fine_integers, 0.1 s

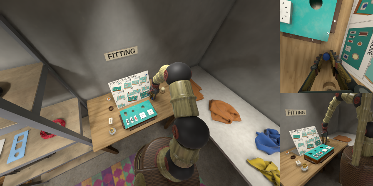R 615 -3 38, 0 0 -100, 82 58 0, 26. Base. Camera 50 185 910, 59 -5 -80, -8 -100 0
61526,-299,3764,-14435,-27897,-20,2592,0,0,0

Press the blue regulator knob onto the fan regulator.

60722,-44,7473,-13958,-28127,-6,1565,5,3,0
